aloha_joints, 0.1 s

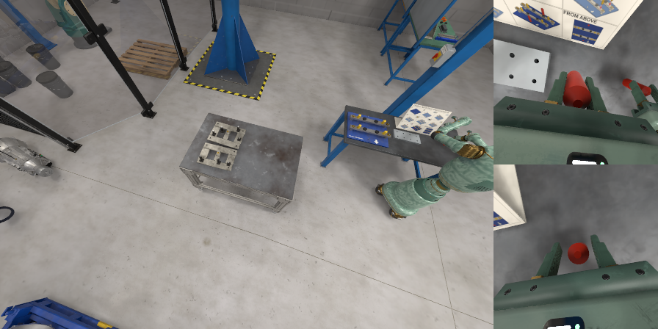R joints 49 22 -52 93 53 -100 80, 583 -131 84, 48 0 -88, 0 -100 0, 52. L joints 68 13 -54 84 88 -128 97, 585 82 188, 25 0 -97, 0 -100 0, 31. Torso joints 288. Base. Camera -1182 1920 1613, 44 10 -89, 28 -96 3
[1.193, 0.230, -0.934, 1.468, 1.541, -2.241, 1.685, 0.28, 0.859, 0.384, -0.909, 1.622, 0.929, -1.742, 1.392, 0.47, 0.288, 0.000, 0.000, 0.000]

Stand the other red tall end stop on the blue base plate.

[1.193, 0.230, -0.934, 1.468, 1.542, -2.241, 1.686, 0.19, 0.832, 0.383, -0.929, 1.574, 0.863, -1.646, 1.354, 0.47, 0.288, 0.000, 0.000, 0.000]
